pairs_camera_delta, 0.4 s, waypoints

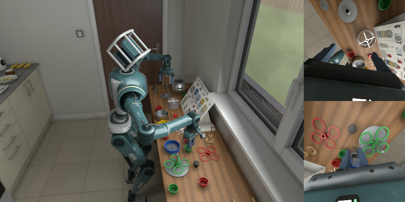R 237 269 1277, 3 85 53, -69 40 -60, 24. L 125 -172 1829, 2 84 53, 83 28 -48, 110. Base. Camera 1057, -3 -85 -53

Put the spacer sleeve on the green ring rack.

R: position x=-85 y=+3 z=-55 rotation rx=-0.1 ry=-7.6 rz=-4.6 grip=-4 | L: position x=+0 y=+0 z=+0 | base forward=+0 left=+0 turn_left=+0.0
